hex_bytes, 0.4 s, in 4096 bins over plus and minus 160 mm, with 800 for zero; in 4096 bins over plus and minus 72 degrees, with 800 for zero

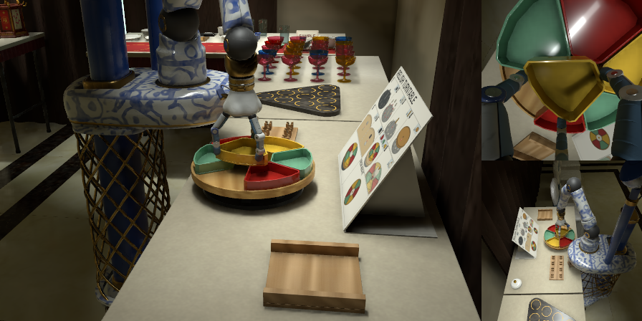R -4 459 1155, 1 100 2, 100 -1 10, 113, tips 0 -64 148, 62 33 146, -52 30 148. Base. Camera 574, -1 39 92, 100 2 0

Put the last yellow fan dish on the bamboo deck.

56E5B87FB7F38019814EB8008008007F07F7800800800800800800800
